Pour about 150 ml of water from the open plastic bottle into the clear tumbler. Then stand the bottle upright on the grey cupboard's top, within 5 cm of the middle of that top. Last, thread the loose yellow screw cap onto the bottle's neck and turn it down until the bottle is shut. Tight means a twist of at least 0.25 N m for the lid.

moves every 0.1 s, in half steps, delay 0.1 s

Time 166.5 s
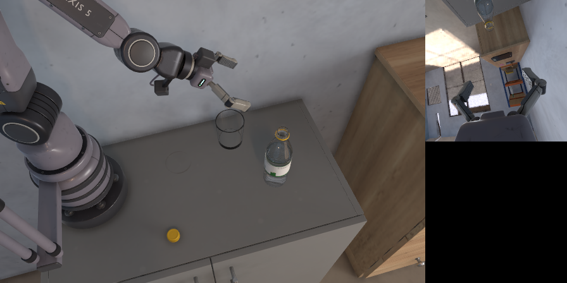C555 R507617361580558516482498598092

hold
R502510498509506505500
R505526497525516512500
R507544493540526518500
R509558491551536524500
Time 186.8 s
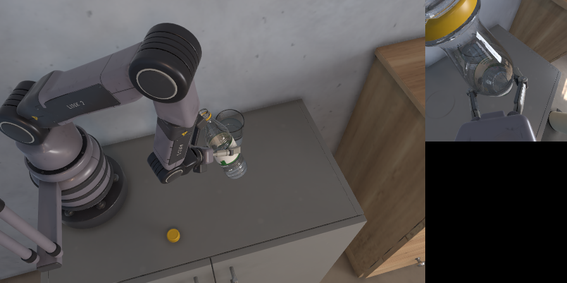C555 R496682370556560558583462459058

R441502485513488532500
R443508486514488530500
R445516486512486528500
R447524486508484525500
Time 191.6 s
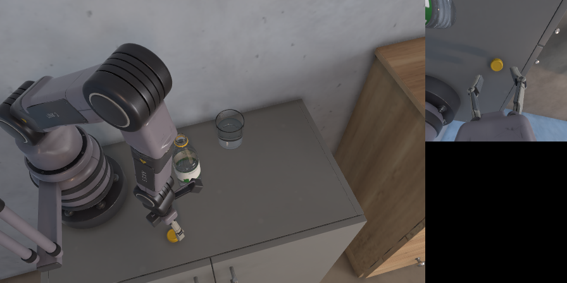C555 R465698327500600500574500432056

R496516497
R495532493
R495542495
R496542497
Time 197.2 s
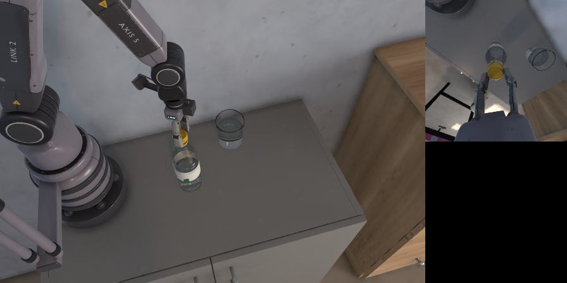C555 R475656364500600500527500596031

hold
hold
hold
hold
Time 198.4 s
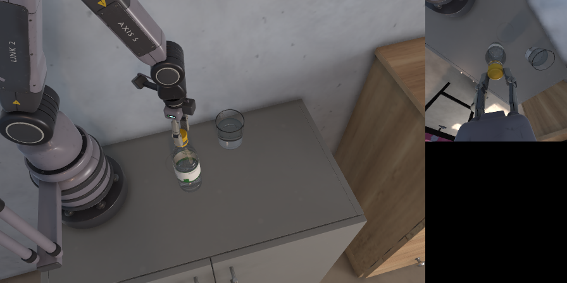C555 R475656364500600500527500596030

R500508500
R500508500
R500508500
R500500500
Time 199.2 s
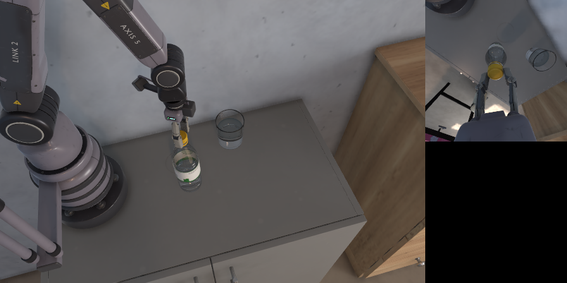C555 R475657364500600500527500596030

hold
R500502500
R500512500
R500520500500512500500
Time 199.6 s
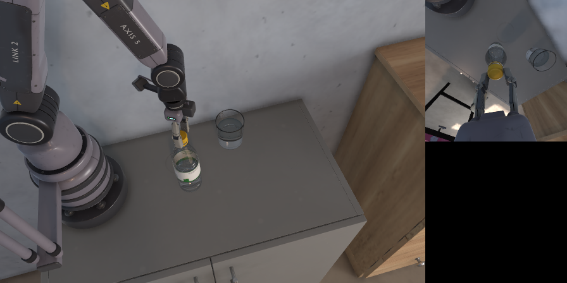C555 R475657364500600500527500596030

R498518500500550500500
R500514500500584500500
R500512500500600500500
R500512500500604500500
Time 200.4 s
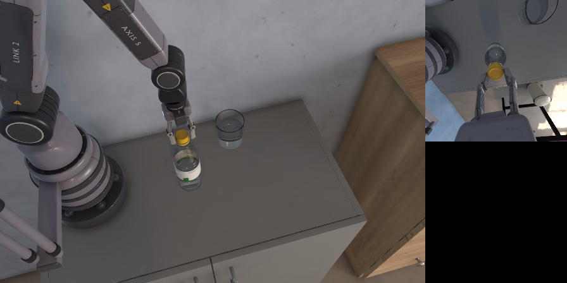C555 R475657364500600500597500523031

R500512500500604500500
R500512500498604500500
R500512500498584500500
R500512500498558500500
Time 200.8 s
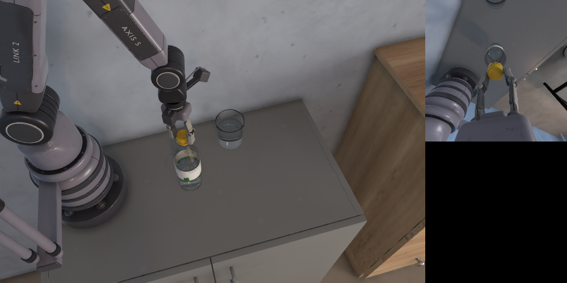C555 R475658364500600501592501460030

R500512500498540498500
R500512500500534498500
R500512500500534500500
R500512498498534500500
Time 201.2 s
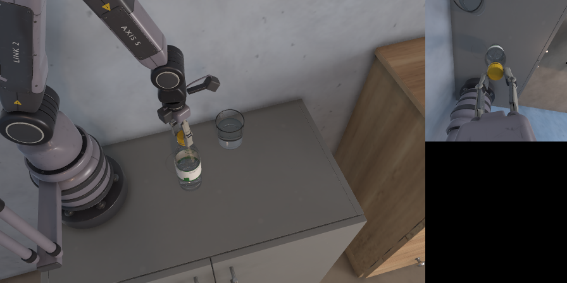C555 R475658364500600501566500425030

R500512500498534500500
R498512500500536500500
R498512500500536500500
R498514498498534502500
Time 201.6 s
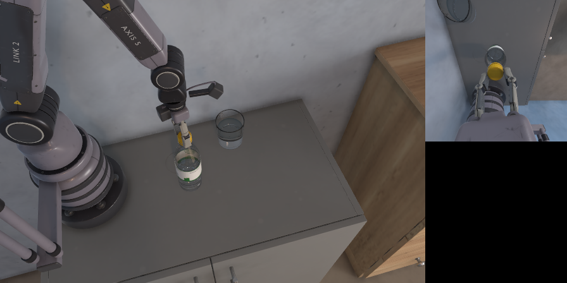C555 R475658364500600500545500411030

R500512500498534502500
R500500500500490500500
hold
hold
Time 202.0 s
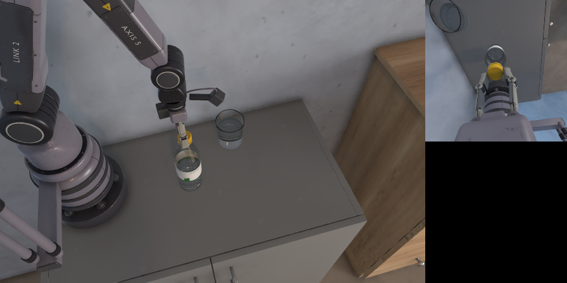C555 R475658364500600500533500406030

hold
hold
R500504500
R500512500
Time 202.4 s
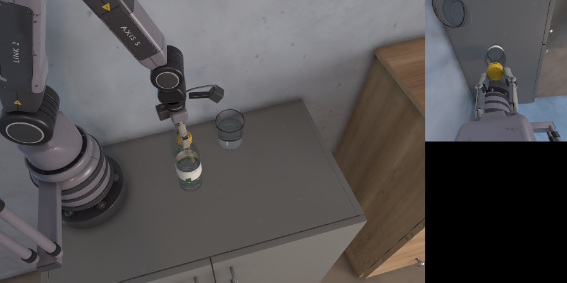C555 R475658364501600500538500408030

R500518500500518500500
R498518500500556500500
R498514500500588500500
R498512500500602502500
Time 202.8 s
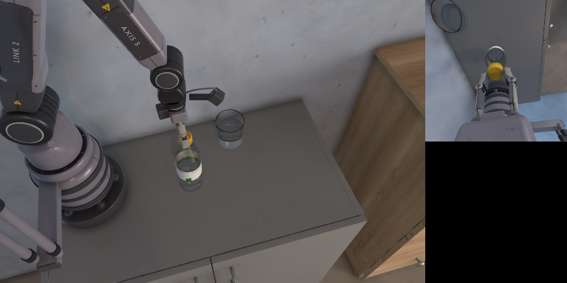C555 R475658364501600500522500402030

R500512500500604502500
R500512500500604500500
R500512502500604500500
R500512502500602500500
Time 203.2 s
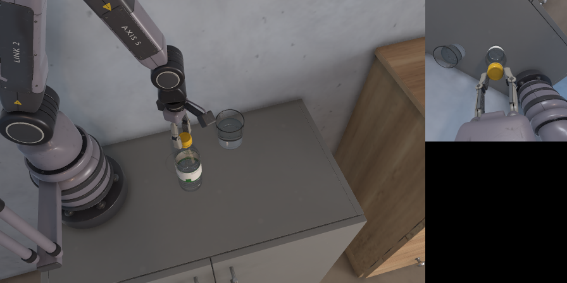C555 R475658364501600499451500413030

R500512500500602500500
R500512500500604498500
R500512500500604498500
R500512500500604498500
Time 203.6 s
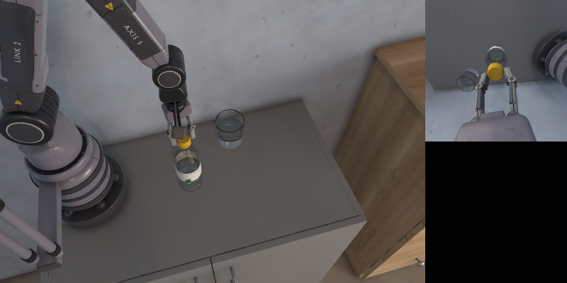C555 R475658364500600498405500468030

R498512500500584500500
R496512499502546502500
R496510499502516502500
hold
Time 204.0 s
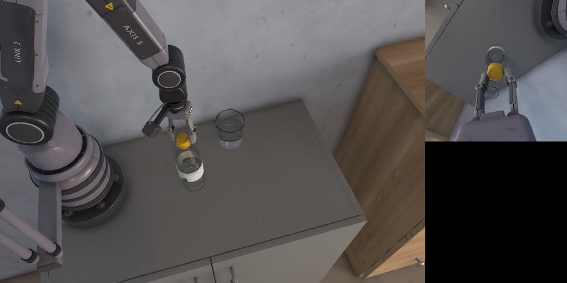C555 R476658364501600499403501523030

hold
R500500500500500502511
R498502502
R500502502502500502500
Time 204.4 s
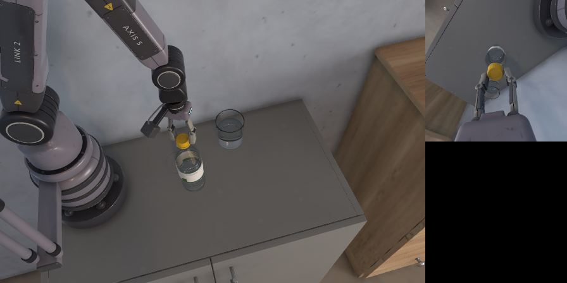C555 R476658364501600499403501525030

R498498500
R500482500
R500470500
R500474500
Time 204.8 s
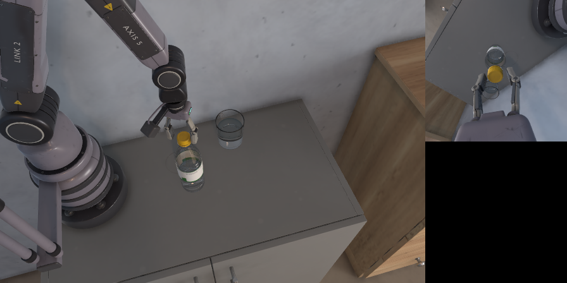C555 R475658364500600499403500525041

R500486500502500502500
hold
hold
hold
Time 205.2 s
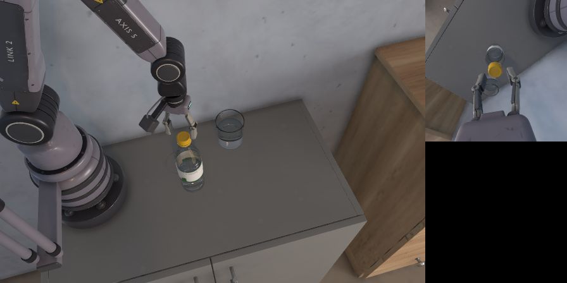C555 R475653364499600500403499525041

R500500500500500500475
hold
hold
hold
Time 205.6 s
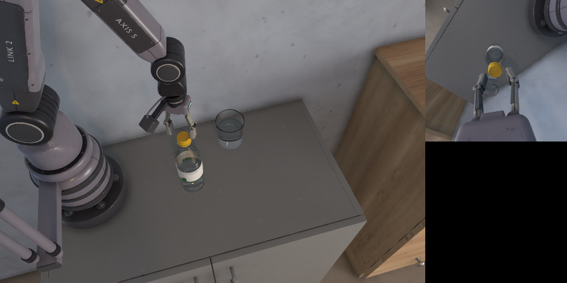C555 R475653364499600500403499525034

hold
hold
R500504500
R500510500
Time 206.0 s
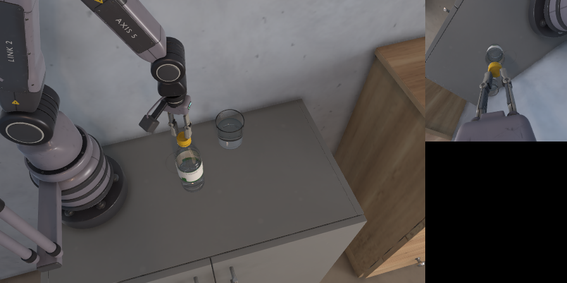C555 R475653364499600500403499525016

R498514500
R498514500
R498512500
hold
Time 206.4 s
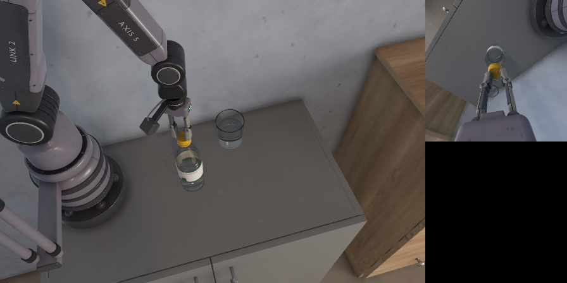C555 R475655364499600500403499525016

R498510500500500502497
R498510500500500502496
R498510500502500502509
hold
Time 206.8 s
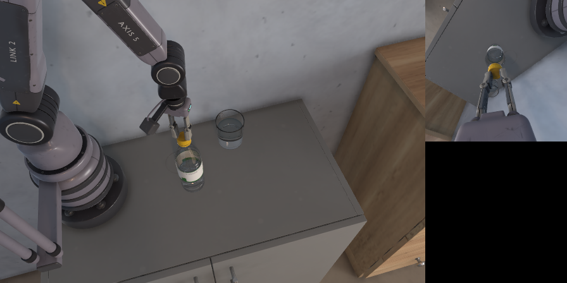C555 R475655364499600500403499525015

hold
R496512499500508500500
R496514499500516500500
R496514499500520502500
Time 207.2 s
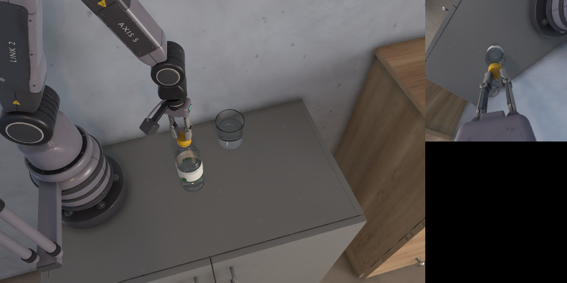C555 R475655364500600501404500527016

R496516499499520504500
R496518499500520502500
R496518499500520502500
R496520501500520502500
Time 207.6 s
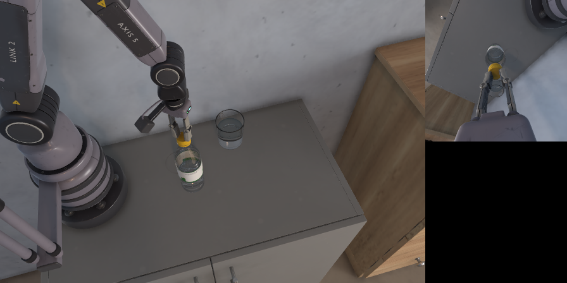C555 R475655364500600501408500539016

R496520501500522502500
R496520499500524502500
R496522499500528502500
R496522499500530502500
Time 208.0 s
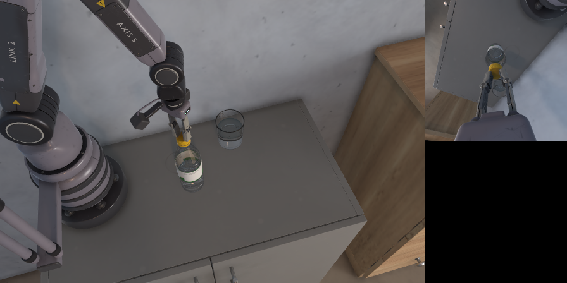C555 R475655364500600501415500553016

R496522499500530502500
R496522499500530502500
R496522499500530502500
R496522499500520502500
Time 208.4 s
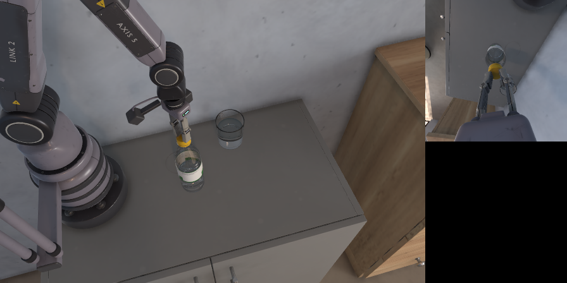C555 R475655364500600501426500567016

hold
hold
R496524499500510502500
R494524499500518502500
